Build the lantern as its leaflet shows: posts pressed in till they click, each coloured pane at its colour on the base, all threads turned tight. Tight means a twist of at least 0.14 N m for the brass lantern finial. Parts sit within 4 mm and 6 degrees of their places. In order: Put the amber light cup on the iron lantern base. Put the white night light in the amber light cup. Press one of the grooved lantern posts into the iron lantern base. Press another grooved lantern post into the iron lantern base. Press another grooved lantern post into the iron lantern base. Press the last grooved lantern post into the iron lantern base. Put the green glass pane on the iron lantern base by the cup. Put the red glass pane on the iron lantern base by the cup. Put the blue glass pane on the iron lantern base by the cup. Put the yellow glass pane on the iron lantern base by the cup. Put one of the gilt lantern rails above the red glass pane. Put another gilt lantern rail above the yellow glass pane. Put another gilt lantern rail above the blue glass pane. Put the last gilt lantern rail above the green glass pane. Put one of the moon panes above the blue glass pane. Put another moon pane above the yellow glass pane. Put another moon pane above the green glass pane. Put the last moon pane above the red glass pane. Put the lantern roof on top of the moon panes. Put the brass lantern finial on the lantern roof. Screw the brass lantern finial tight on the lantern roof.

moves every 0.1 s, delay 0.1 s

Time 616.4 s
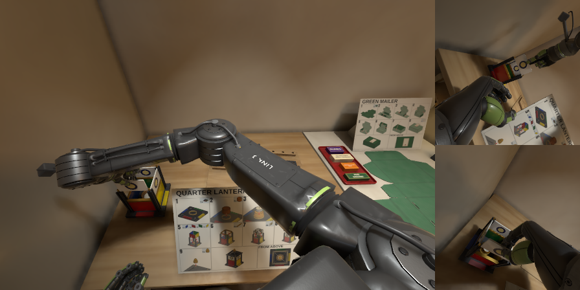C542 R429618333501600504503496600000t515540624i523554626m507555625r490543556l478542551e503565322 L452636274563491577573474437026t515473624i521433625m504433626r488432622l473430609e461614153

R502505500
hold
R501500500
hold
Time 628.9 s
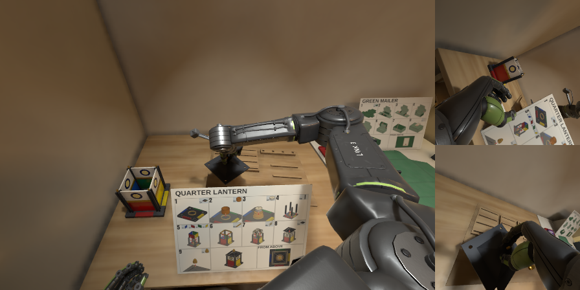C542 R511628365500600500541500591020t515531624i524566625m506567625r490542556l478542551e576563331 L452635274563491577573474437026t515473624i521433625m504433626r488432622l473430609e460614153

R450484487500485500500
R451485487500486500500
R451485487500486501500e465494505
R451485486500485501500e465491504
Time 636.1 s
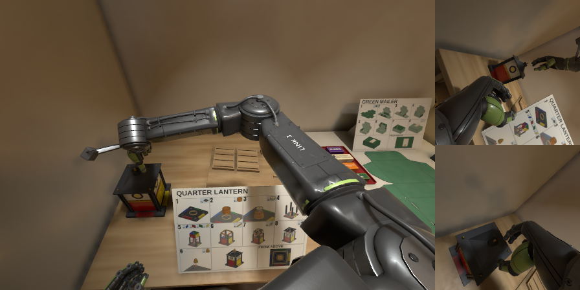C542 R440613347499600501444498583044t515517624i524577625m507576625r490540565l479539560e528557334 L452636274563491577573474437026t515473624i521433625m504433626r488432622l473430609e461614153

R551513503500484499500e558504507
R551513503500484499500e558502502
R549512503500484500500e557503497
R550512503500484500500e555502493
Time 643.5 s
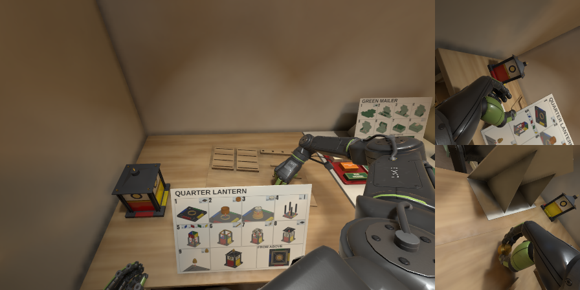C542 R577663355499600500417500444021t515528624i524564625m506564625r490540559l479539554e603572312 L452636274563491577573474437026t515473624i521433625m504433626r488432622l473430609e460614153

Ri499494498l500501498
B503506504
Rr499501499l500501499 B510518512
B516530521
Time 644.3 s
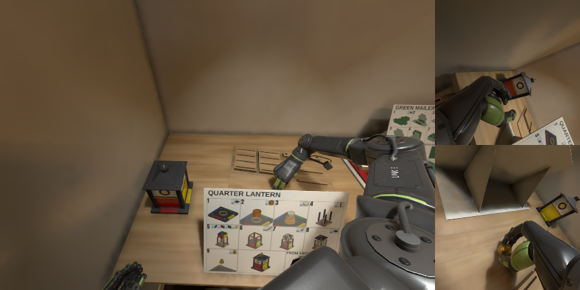C542 R578662355500600500417500444020t515528624i524563625m506564625r490542556l478542551e608572311 L452636274563491577573473437026t515473624i521433625m504433626r488432622l473430609e463614153

hold
hold
hold
R494497501
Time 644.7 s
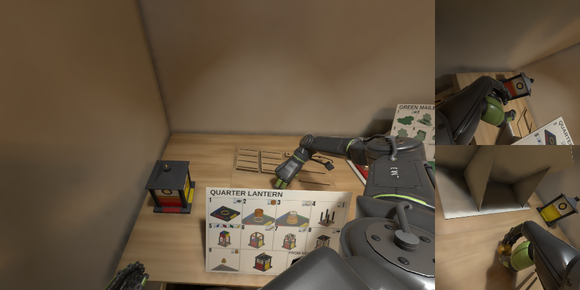C542 R578663355499600500417499444020t515528624i524563625m506564625r490542556l478542551e602572313 L452635274563492577573474437026t515473624i521433625m504433626r488432622l473430609e459614153

hold
hold
hold
hold
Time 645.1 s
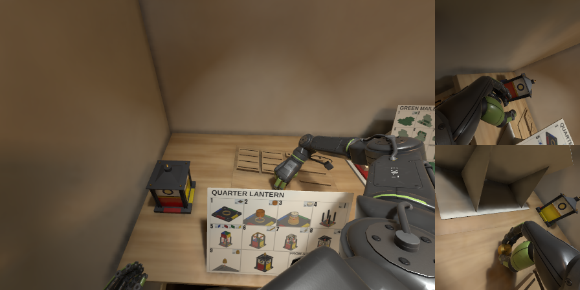C542 R578663355499600500417500444020t515528624i524563625m506564625r490542556l478542551e604572312 L452636274563491577573474437026t515473624i521433625m504433626r488432622l473430609e461614153

hold
R492495499
R483491499
R474487498
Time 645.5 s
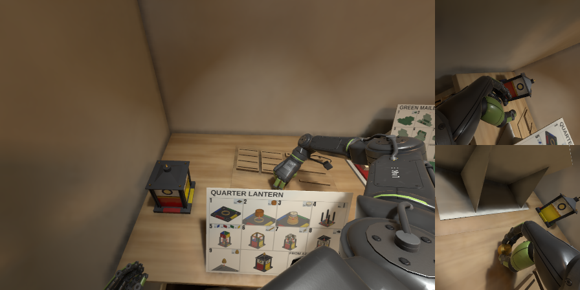C542 R575662355499600500417499444020t515528624i524563625m506564625r490542556l478542551e603572312 L452635274563491577573474437026t515473624i521433625m504433626r488432622l473430609e460614153

R468484498
R461480498
R457478497
R453477497
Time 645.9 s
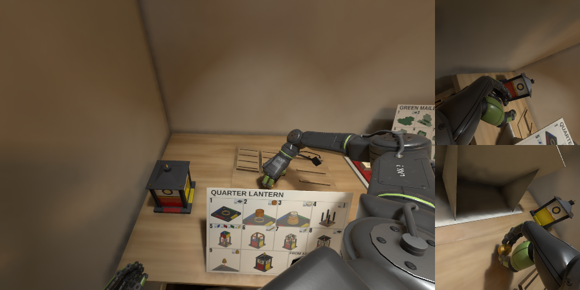C542 R561655355500600500417500444020t515528624i524563625m506564625r490542556l478542551e604569313 L452636274563491577573474437026t515473624i521433625m504433626r488432622l473430609e460614153

R452477497e492494508
R453477497e488493512
R453477497
R453478496
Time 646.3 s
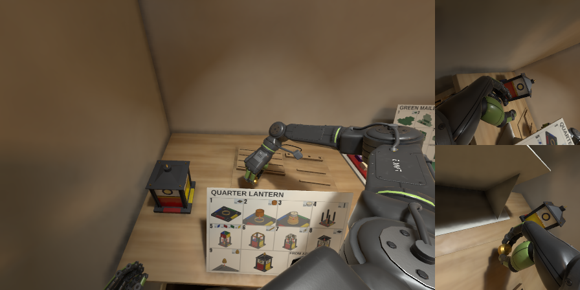C542 R540645354500600500417500444020t515528624i524563625m506564625r490542556l478542551e600567316 L452635274563491577573474437026t515473624i521433625m504433626r488432622l473430609e460614153

R454478496
R453477497500500501500
R453477497
R453477496e476492515
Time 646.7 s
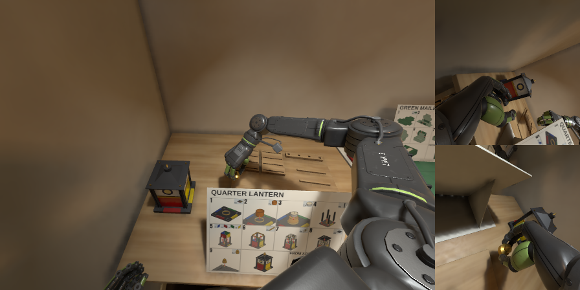C542 R523637353499600500417500444020t515528624i524563625m506564625r490542556l478542551e593566322 L452635274563491577573474437026t515473624i521433625m504433626r488432622l473430609e460614153

R454477496e474489515
R453477497
R453477496
R453477496
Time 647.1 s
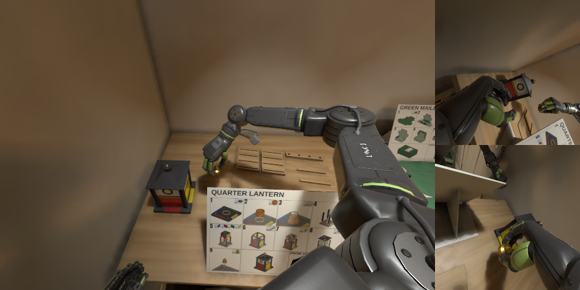C542 R500626352499600500417500444020t515528624i524563625m506564625r490542556l478542551e581562329 L452635274563491577573474437026t515473624i521433625m504433626r488432622l473430609e460614153

R454478496
R453477497e463490510
R454477497e461488508
R455477496e460488506
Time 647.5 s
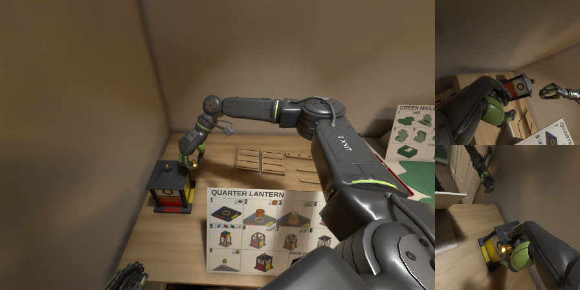C542 R479617351499600500417500444019t516529624i524562625m506564625r490542556l478542551e566559334 L452636274563491577573474437026t515473624i521433625m504433626r488432622l473430609e460614153

R456479496
R462484496t499510497i499496499m501494497r500501500
R469490497
R481500498
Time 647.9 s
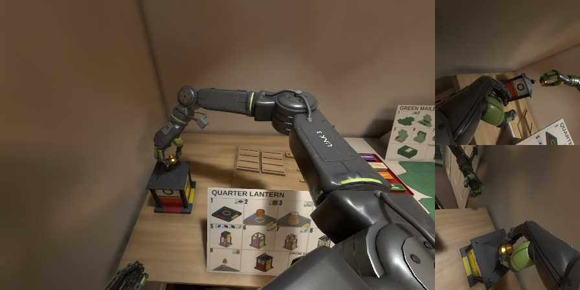C542 R463610350500600500417500444019t516529624i524562625m506564625r490542556l478542551e550556336 L452636274563491577573474437026t515473624i521433625m504433626r488432622l473430609e461614153

R493508499
R499507499
R501501499
hold
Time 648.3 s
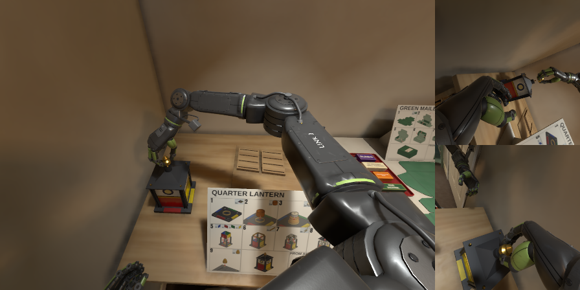C542 R458612350499600500417500444020t515529624i524562625m507564625r490543556l478542551e544557336 L452636274563491577573474437026t515473624i521433625m504433626r488432622l473430609e461614153

hold
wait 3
Rt501511498
hold
R502499499
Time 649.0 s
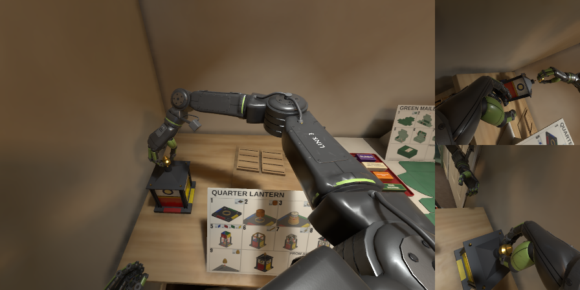C542 R458612350499600500417500444020t515529624i524562625m507564625r490543556l478542551e545557336 L452636274563491577573474437026t515473624i521433625m504433626r488432622l473430609e461614153

hold
hold
hold
R499502499499500501500
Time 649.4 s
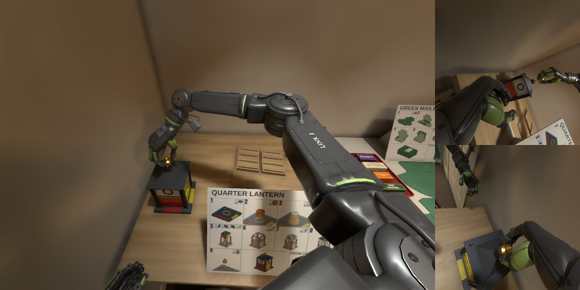C542 R458612350499600500417500444020t515529624i524562625m507564625r490543556l478542551e545557336 L452636274563491577573474437026t515473624i521433625m504433626r488432622l473430609e461614153

R498504500498500502500
R498503500
hold
hold
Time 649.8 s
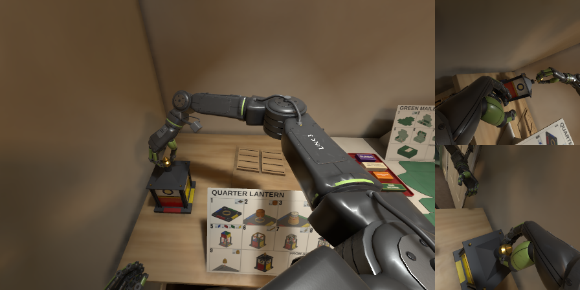C542 R458614350498600499417497444020t515529624i524562625m507564625r490543556l478542551e544559336 L452636274563491577573474437026t515473624i521433625m504433626r488432622l473430609e461614153

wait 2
R500499500
R499500500
R499502499
R500503499
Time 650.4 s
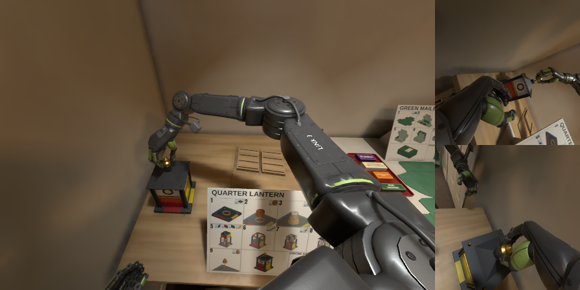C542 R457614351498600499417497444020t515529624i524562625m507564625r490543556l478542551e544559336 L452636274563491577573474437026t515473624i521433625m504433626r488432622l473430609e461614153

R501503499
R501503499
R501503499t502511497
R500503499
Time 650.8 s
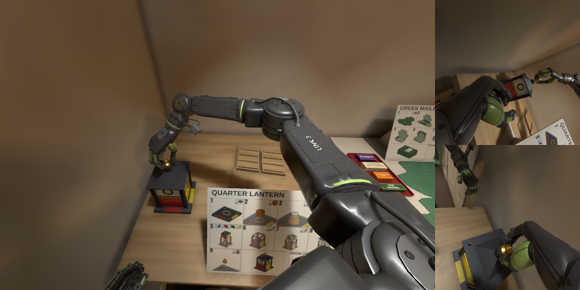C542 R457616351498600499417497444020t515529624i524562625m507564625r490543556l478542551e544560336 L452636274563491577573474437026t515473624i521433625m504433626r488432622l473430609e461614153

hold
hold
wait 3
R501499501501500499500
R502498503501503498500e499492501
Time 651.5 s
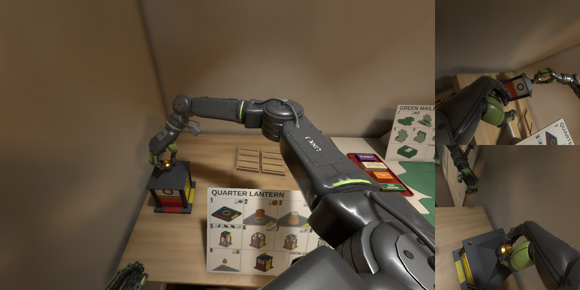C542 R457617351497600499417497444019t516529624i524562625m507564625r490543556l478542551e544561336 L452636274563491577573474437026t515473624i521433625m504433626r488432622l473430609e461614153

R502498503501520498500t501509497i499497499
R501498502501538499500
R502498501500542500500t499509498i499496499e523471499
R502498501500537501500i499495499m499494498
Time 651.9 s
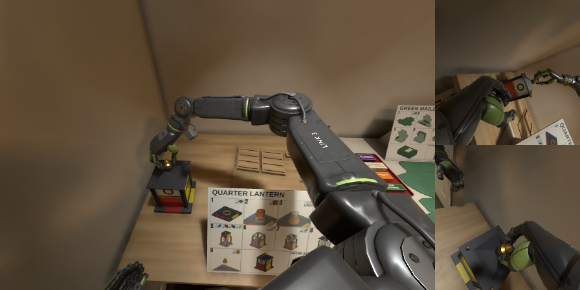C542 R458617351501600500405501470020t517529624i524564625m507564625r490543556l478542551e549556337 L452636274563491577573474437026t515473624i521433625m504433626r488432622l473430609e461614153

R501498501500534501500t499508498e502460494
R501498501500531501500
R501498501500528500500
R502498501500526500500e488475493
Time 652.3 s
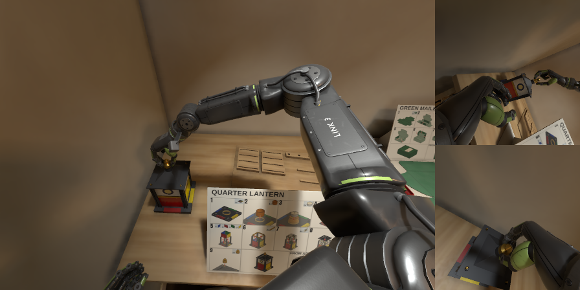C542 R458617351500600500402500521020t517529624i524563625m506564625r490543556l478542551e550539334 L452635274563491577573474437026t515473624i521433625m504433626r488432622l473430609e461614153

R502498501500526500500e495493498
R502499500500530499500e498510503
R502498501500538500500e494518505
R502498501500545500500
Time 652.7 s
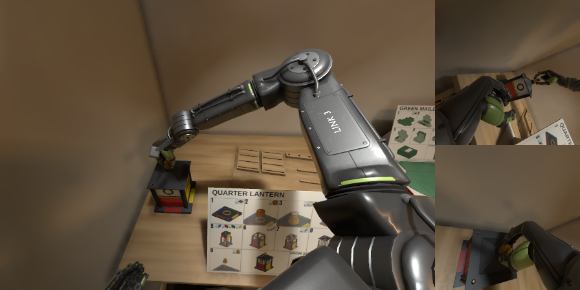C542 R458617351501600500419501558020t517529624i524563625m506564625r490543556l478542551e548536333 L452636274563491577573474437026t515473624i521433625m504433626r488432622l473430609e461614153

R502498501500550500500t498509498
R502498500500551500500e460500494
R502499500500552500500
R503499499500553499500e456505489
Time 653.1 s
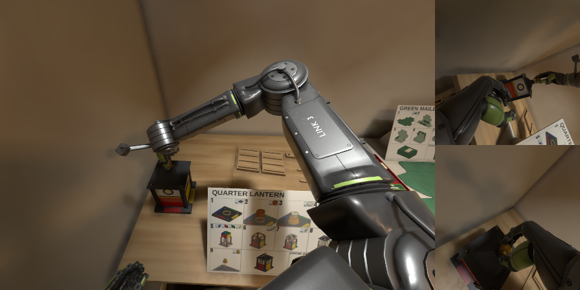C542 R458617351500600499477501597020t517528624i524563625m506564625r490543556l478542551e536539333 L452636274563491577573474437026t515473624i521433625m504433626r488432622l473430609e461614153

R503499499500552499500
R503499499500545499500
R503499498500526499500i500498499m500495499
hold
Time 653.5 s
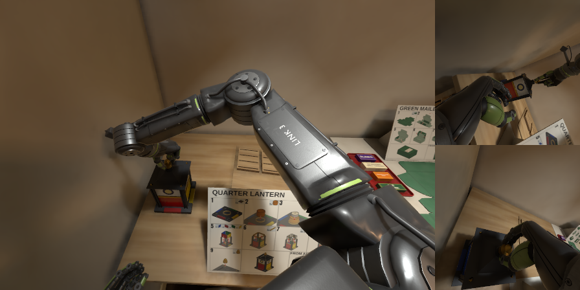C542 R458617351500600500550500587020t516528624i523562625m506564625r490543556l478542551e519543329 L452636274563491577573474437026t515473624i521433625m504433626r488432622l473430609e461614153

hold
hold
hold
R502498497t498509497m500495498
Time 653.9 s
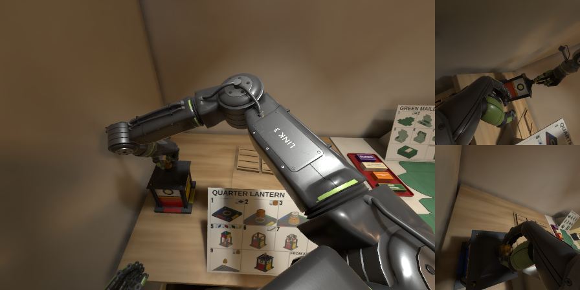C542 R458617351500600500557500582020t516528624i524563625m507564626r490543556l478542551e517544328 L452636274563491577573474437026t515473624i521433625m504433626r488432622l473430609e461614153

R502498496499496500500t499504499i500499500m500498499e502495500
R502498497499478500500t500499500i500501500m500501500e517490505
R502498499500458500500t500497500i500503500m500502500
R502498500500449501500t499495500i500504500m500504500e541488512
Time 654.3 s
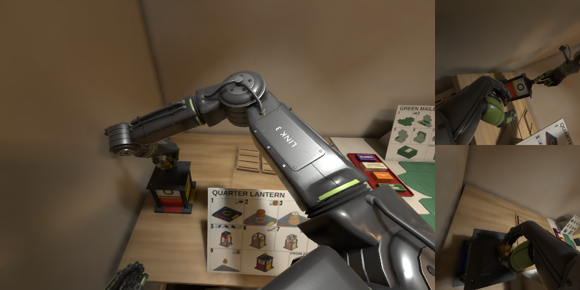C542 R458617350501600500545500589021t516528624i524564625m507565626r490543556l478542551e519542328 L452636274563491577573474437026t515473624i521433625m504433626r488432622l473430609e462614153

R502499501500447501500t499495500i500505500m500506500r500499502l500499501
R501499500500447500500t499497500r500500504l501498505e545495509
R501499500501447500500t499499500r500499504l500498504
R500499499501449501500i499501500r500498506l501498504e540501505
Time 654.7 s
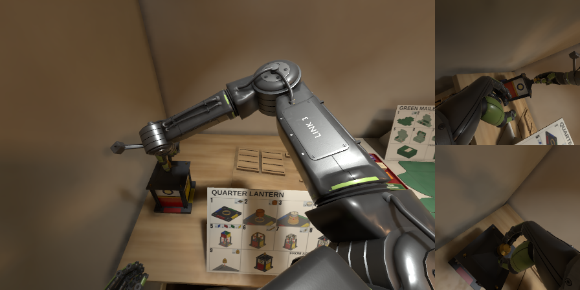C542 R458617351501600499472501596032t516523624i524569625m507570626r490542558l478541552e536538333 L452636274563491577573474437026t515473624i521433625m504433626r488432622l473430609e461614153

R500499499500451501500r500498505l500499504e530498502
R500498499500458501500m500499500r500500503l501499504
R500498500501465501500r500500502l500500503e513500500
R500499500501469501500r500500502
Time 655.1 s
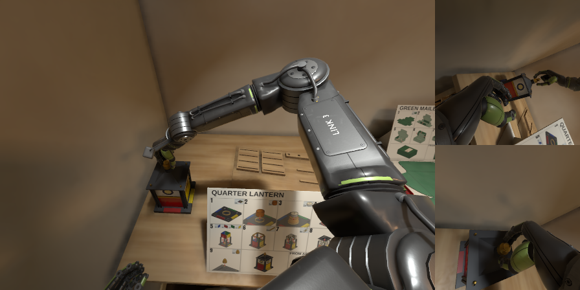C542 R458617351501600500417501556033t515523624i523570625m507571626r490541564l478539558e549539334 L452636274563491577573474437026t515473624i521433625m504433626r488432622l473430609e461614153

R499497500500471501500e512524505
R500498499500470501500e513540507
R501500500500469500500e508546505
R501500501501468500500e498545504
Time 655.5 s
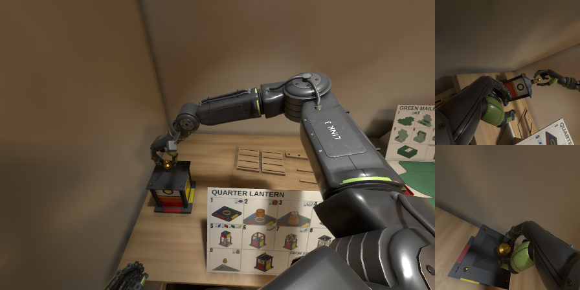C542 R458616351500600500401500513033t515523624i523570625m507570626r490541566l478539559e553548336 L452635274563491577573474437026t515473624i521433625m504433626r488432622l473430609e461614153

R500500500501462500500e484542501
R500499500501455500500
R500501499500451500500
R499500499500449500500
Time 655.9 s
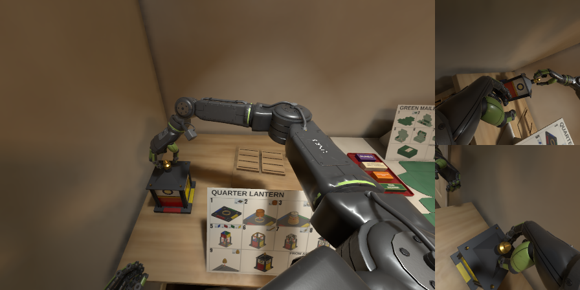C542 R458617352500600500409500458033t515523624i523571625m507570626r490541566l478539559e547565336 L452635274563491577573474437026t515473624i521433625m504433626r488432622l473430609e460614153

R499499498501451500500
R500499498501455499500e438491483
R501499499501465499500
R500497499501482499500
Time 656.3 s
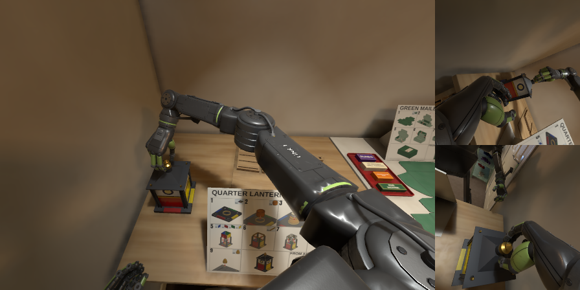C542 R458617351499600499461499408033t515523624i523571625m507570626r490541566l478539559e523565332 L452636274563491577573474437026t515473624i521433625m504433626r488432622l473430609e461614153

hold
hold
hold
hold
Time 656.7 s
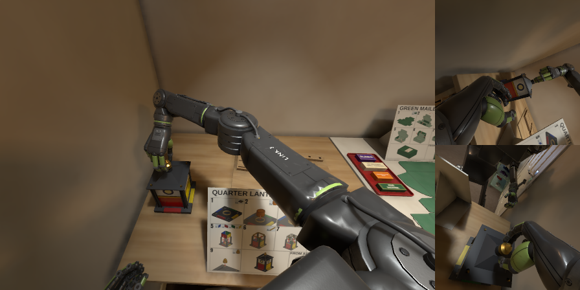C542 R457617351500600499476499403033t515523624i523571625m507570626r490541566l478539559e515564329 L452636274563491577573474437026t515473624i521433625m504433626r488432622l473430609e461614153

hold
Rt500505500i500496500m500495500
Ri500495500m500494500
Rt500505500m500494500
Rt500505500i501500500m500499500
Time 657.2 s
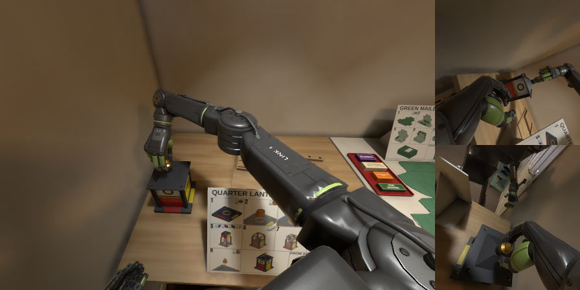C542 R457617351500600500476500403027t515526624i523568625m507567626r490541566l478539559e515564329 L452636274563491577573474437026t515473624i521433625m504433626r488432622l473430609e461614153

Rt500502500i500499500m500498499
Rt500505498i500497499m499496498r500500498l501500498
R502499500500502500500t500503498r500500497
R502499501501516500500t500504499l501500497
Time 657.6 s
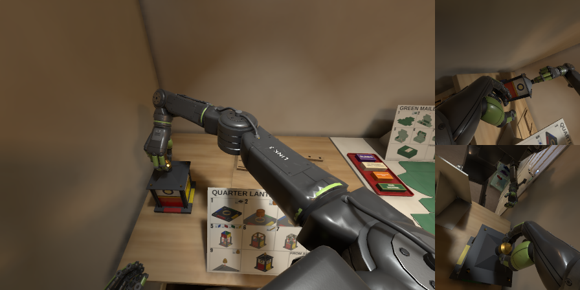C542 R457617351500600500476500403022t515529624i524567626m507566626r490541565l479539559e515564329 L452636274563491577573474437026t515473624i521433625m504433626r488432622l473430609e461614153

R502498501501533501500t501504499r500500497e550503520
R502498501500543501500t501505499i499497499m500496499r500500497l500500498
R502498500499549501500t501506498i499496499l500500498e560498513
R502497499500550501500t501507498m500495498r500500497l500501498
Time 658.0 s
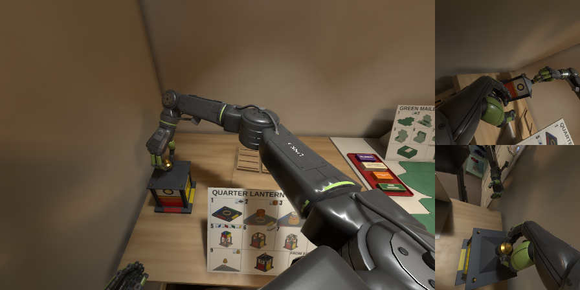C542 R458617352501600501439501421021t515530624i524567625m506565625r490541562l479539556e532565334 L452636274563491577573474437026t515473624i521433625m504433626r488432622l473430609e461614153

R501497499500548502500l501501498
R501497499500544502500t501506499i499495499r500501497l501501498e535480502
R501497499500539502500l500501498
R500497499500535501500r499501498
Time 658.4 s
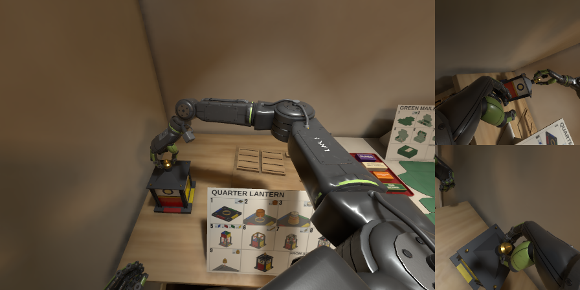C542 R458617351501600501402501480020t515530623i524567625m506565625r491541559l479540553e552560336 L452635274563491577573474437026t515473624i521433625m504433626r488432622l473430609e461614153

R500497499500534501500r499501498e506473498
R500497499500532501500m500496499l500501499e499470497
R500497498499531500500
R500497498499532500500t500508498i499495499m500495499r500501499l500501499
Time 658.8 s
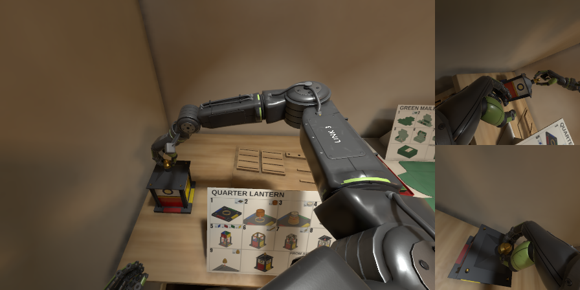C542 R458617351500600501403500525020t515530624i524566625m506564625r490542557l479541552e554549336 L452635274563491577573474437026t515473624i521433625m504433626r488432622l473430609e460614153

R500498498500536501500
R500497499500542501500e479493499
R500497498500546500500
R500498498500549500500
